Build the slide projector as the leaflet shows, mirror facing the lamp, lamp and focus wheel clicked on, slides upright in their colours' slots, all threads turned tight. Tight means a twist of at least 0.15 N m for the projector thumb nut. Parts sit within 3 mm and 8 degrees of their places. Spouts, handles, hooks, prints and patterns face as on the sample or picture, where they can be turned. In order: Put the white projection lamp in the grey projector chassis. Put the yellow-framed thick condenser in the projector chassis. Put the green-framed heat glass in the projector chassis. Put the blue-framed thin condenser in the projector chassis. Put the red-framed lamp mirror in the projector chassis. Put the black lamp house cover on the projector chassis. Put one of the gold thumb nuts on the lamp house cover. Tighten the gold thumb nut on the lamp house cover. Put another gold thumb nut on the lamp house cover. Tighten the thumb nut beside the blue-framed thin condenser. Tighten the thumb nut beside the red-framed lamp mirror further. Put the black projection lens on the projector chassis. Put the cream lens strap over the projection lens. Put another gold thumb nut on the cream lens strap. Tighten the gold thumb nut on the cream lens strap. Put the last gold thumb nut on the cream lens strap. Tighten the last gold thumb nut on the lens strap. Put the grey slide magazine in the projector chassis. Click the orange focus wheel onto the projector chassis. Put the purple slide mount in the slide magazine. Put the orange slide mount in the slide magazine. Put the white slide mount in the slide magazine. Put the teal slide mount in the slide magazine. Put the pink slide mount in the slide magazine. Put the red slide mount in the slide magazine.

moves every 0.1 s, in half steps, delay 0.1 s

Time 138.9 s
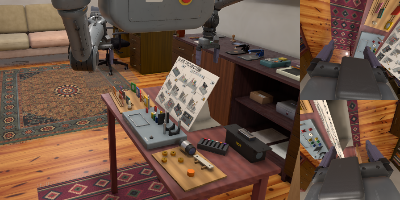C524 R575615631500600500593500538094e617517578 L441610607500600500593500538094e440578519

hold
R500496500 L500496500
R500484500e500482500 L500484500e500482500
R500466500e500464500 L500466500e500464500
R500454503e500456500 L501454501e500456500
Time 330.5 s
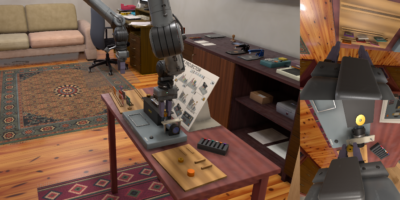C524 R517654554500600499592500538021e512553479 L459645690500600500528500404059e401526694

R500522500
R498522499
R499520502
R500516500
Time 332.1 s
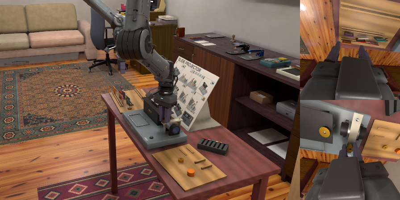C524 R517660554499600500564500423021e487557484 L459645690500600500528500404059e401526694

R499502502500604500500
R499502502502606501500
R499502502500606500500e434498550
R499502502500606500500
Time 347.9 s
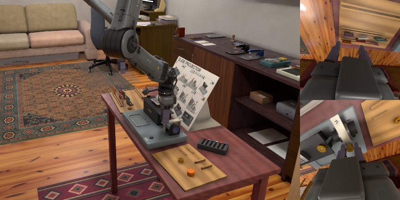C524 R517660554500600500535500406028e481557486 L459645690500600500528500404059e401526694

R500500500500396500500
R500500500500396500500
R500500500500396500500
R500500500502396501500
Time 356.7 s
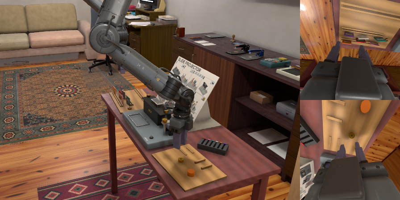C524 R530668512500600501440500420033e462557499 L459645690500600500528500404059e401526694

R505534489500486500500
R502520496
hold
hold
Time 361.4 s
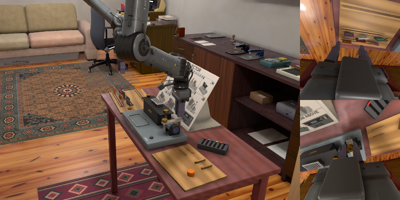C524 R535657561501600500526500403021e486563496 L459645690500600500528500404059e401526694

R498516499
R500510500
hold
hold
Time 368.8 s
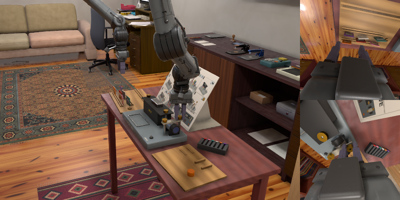C524 R535660561500600500599500487021e509560490 L459645690500600500528500404059e401526694

R500500500501608498500
R500500500500606500500
R500500500500606500500
R500500500502608501500
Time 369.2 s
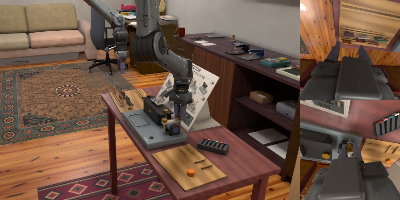C524 R535660561500600500558499419021e493562494 L458645690500600500528500404059e401526694

R500500500503608499500
R500500500501606498500
R500500500500606500500
R500500500502606501500e451502545
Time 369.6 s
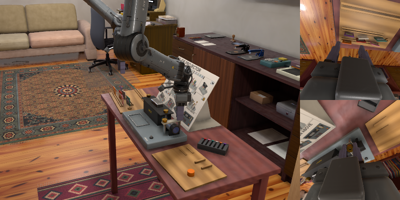C524 R535660561501600500480500402021e479563503 L459645690500600500528500404059e401526694

R500500500502604501500
R500500500502592501500
R500500500500572500500
R500500500500540500500
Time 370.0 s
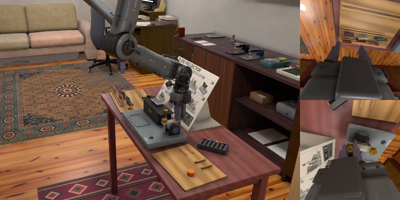C524 R535660561500600500423500436021e472563510 L459645690500600500528500404059e401526694

hold
hold
hold
R500500500500502500510
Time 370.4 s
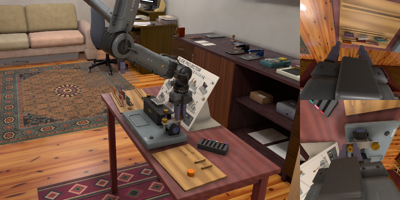C524 R535660561500600500413500451021e470563513 L459645690500600500528500404059e401526694

R500500500500500500508
R500500500500472500500
R500500500500440500500
R501500503501414498500
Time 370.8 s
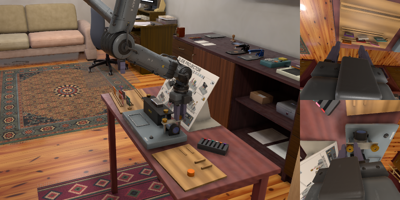C524 R534660560500600499424500435029e472563510 L459645690500600500528500404059e401526694

R502498505501398498500
R501498503500392500500e552500448
R501500503499392502500
R501500503499392502500
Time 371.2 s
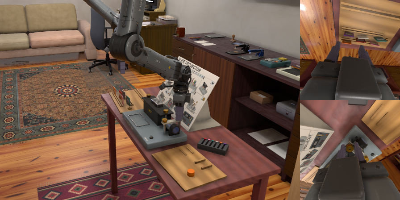C524 R535660561501600499493499400029e483563499 L459645690500600500528500404059e401526694

R501500503502392501500
R500500500502392501500
R500500500499392502500
R501498503499394502500e580490479
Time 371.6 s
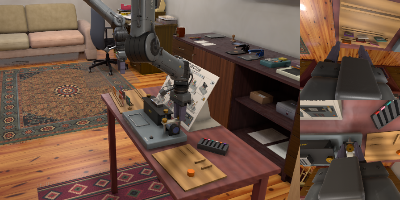C524 R534660561501600500569499428029e497562493 L459645690500600500528500404059e401526694

R499500502500394500500
R501500498500394500500
R500500500499394502500
R502500501499394502500
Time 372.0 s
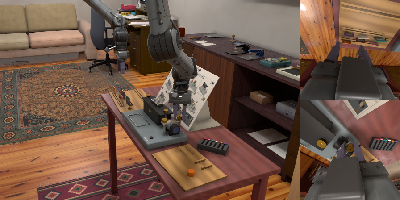C524 R534660561501600500600499502029e515558490 L459645690500600500528500404059e401526694

R500500500500394500500
R498500499500394500500
R500500500500394500500
R501500503500394500500
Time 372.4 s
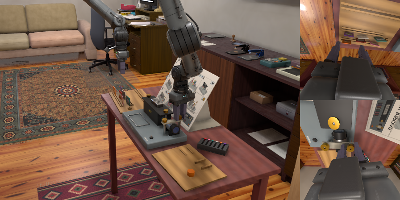C524 R535660561501600500567499574029e529554491 L459645690500600500528500404059e401526694

R499500502499394502500
R500500500497392501500
R500500500500392500500
R500500500500394500500
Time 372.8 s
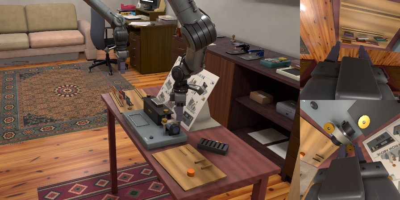C524 R534660561501600500502500600029e538550494 L459645690500600500528500404059e401526694

R500500500500394500500
R499498502500392500500
R500498500500392500500
R500500500500394500500
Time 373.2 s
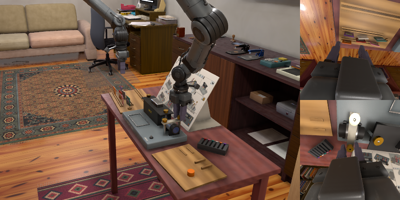C524 R534660561501600500428500570029e547546499 L459645690500600500528500404059e401526694

R499500502500392500500
R499500502497392501500
R500500500498396499500
R500500500500408500500
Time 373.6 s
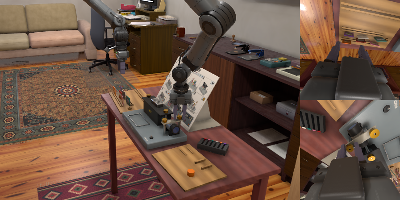C524 R535660561501600500400501495029e555541505 L459645690500600500528500404059e401526694

R498500499499426502472
R502500501500456500500
R502500501500488500500
R498500499500526500500
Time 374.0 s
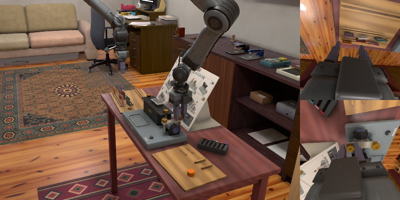C524 R535660561501600500412501452029e559538510 L459645690500600500528500404059e401526694

R498500499500558500500
R500500500500584500500
R500500500500600500500
R500500500502606501500
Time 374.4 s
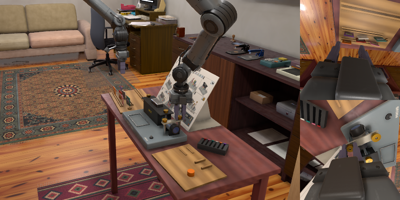C524 R535660561500600500400500509021e554542505 L459645690500600500528500404059e401526694

R500500500502608501500
R500500500500608500500
R500500500500608500500
R500500500500608500500
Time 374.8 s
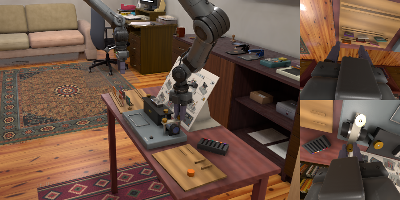C524 R535660561500600500431500572021e549545500 L459645690500600500528500404059e401526694

R500500500500608500500
R500500500501606498500
R500500500501606498500
R500500500502608501500
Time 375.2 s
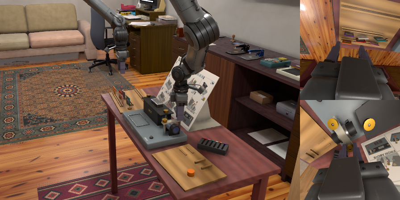C524 R535660561501600500505500600021e540549495 L459645690500600500528500404059e401526694

R500500500502608501500
R500500500500608500500
R500500500500608500500
R500500500501608498500
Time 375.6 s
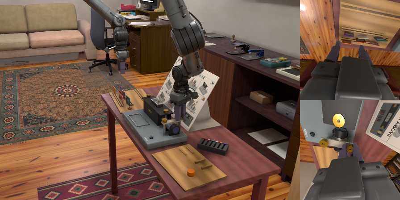C524 R535660561500600500577500564021e529554491 L459645690500600500528500404059e401526694

R500500500501606498500e428522492
R500500500501606498500
R500500500501608498500
R500500500500608500500
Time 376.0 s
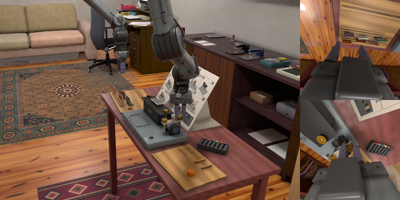C524 R535660561500600500599499487021e514559490 L459645690500600500528500404059e401526694

R500500500502606501500
R500500500503606499500
R500500500500608500500
R500500500500608500500
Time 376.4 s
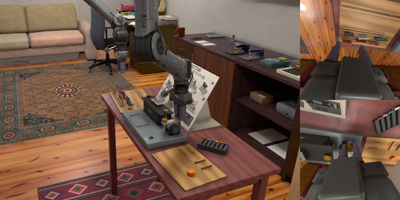C524 R535660561501600500549500413021e493562494 L459645690500600500528500404059e401526694

R500500500500606500500
R500500500502606501500
R500500500502608501500
R500500500500606500500e452500543
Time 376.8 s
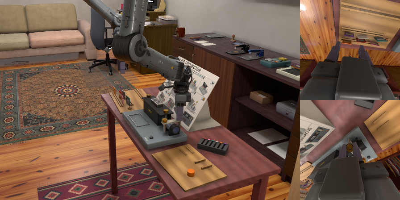C524 R535660561500600500480500402021e482563500 L459645690500600500528500404059e401526694

R500500500500604500500
R500500500500592500500
R500500500501572498500
R500500500501540498500
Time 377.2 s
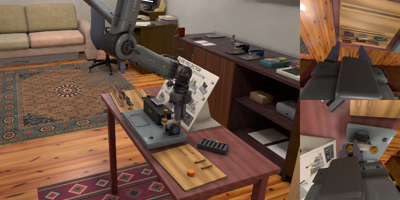C524 R535660561500600500419500441021e473563510 L459645690500600500528500404059e401526694

hold
R500500500500500500500
hold
hold
R500500500500500500510
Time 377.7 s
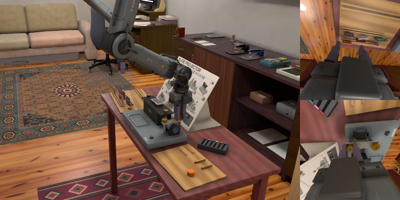C524 R535660561500600500413500452021e470563513 L459645690500600500528500404059e401526694

R500500500500498500508
R500500500500472500500
R500500500500440500500
R500500500500412500500e538502451
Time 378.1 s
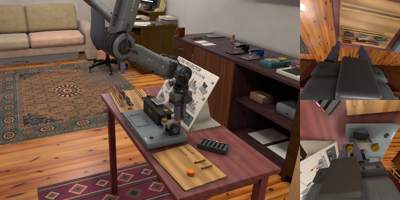C524 R534660561500600500419500441029e471563512 L459645690500600500528500404059e401526694

R503498503500398500500
R503498503500392500500
R500500504500390500500
R501500503500392500500
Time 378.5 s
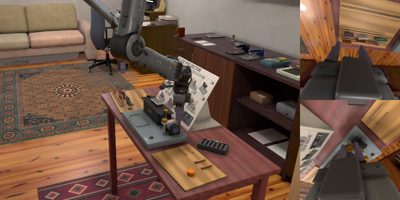C524 R534660561501600500494500400029e483563499 L459645690500600500528500404059e401526694

R502500501500392500500
R499500502499392502500e571494469
R500500500499394502500
R502498501499394502500
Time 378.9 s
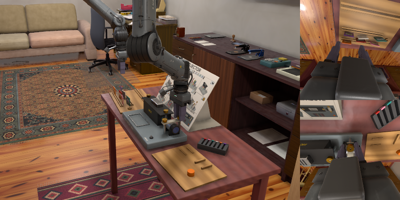C524 R534660561501600499562499421029e495562493 L459645690500600500528500404059e401526694

R500500500499394502500
R499500502500394500500
R500500500500394500500
R500500500499394502500
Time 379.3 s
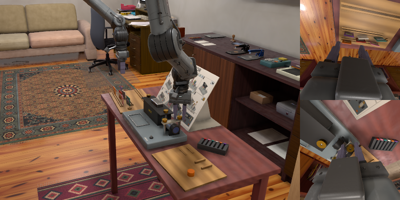C524 R534660561501600500600499491029e511559490 L459645690500600500528500404059e401526694

R500500500499394502500
R500500500499394502500
R500500500499392502500
R500500500500392500500
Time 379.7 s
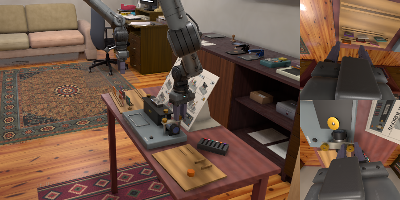C524 R534660561501600500575500567029e526555491 L459645690500600500528500404059e401526694

R500500500500394500500
R500500500500394500500
R499500502500392500500
R500500500500392500500
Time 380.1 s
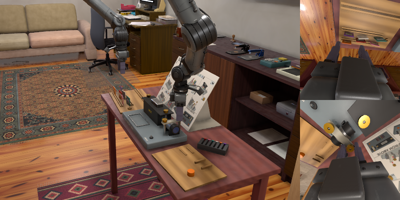C524 R534660561501600500492500600029e541549495 L459645690500600500528500404059e401526694

R500500500499394502500
R499498502498394499500
R499500502500392500500
R499500502499392502500
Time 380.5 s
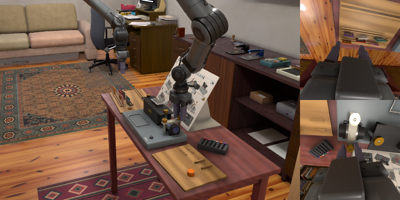C524 R534660561501600500428501570029e547546499 L459645690500600500528500404059e401526694

R502500501500392500500
R500500500500394500500
R498500499498396499500
R500498500498408499500
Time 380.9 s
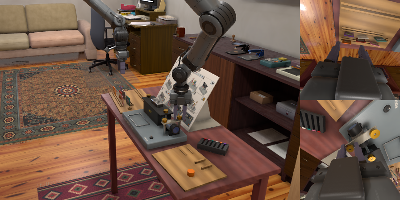C524 R535660561501600500400501496029e555541505 L459645690500600500528500404059e401526694

R500500500499426502472
R500500500499456502500
R500500500500488500500
R500500500500524500500
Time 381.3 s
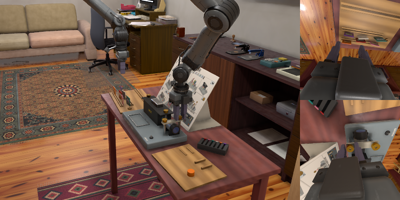C524 R535660561500600500412500452029e559538511 L459645690500600500528500404059e401526694

R500500500500556500500
R500500500500580500500
R500500500501596498500
R500500500501604498500
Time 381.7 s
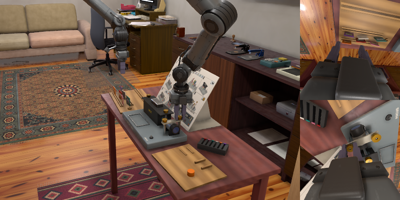C524 R535660561500600500400500496021e556540507 L459645690500600500528500404059e401526694

R500500500502604501500
R500500500502604501500
R500500500500604500500
R500500500500604500500
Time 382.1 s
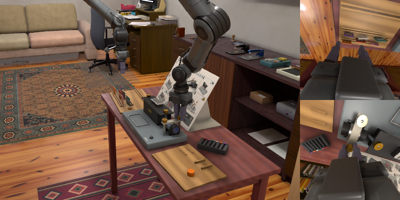C524 R535660561500600500435500576021e547546499 L459645690500600500528500404059e401526694

R500500500500604500500
R500500500501604498500
R500500500501604498500
R500500500502604501500
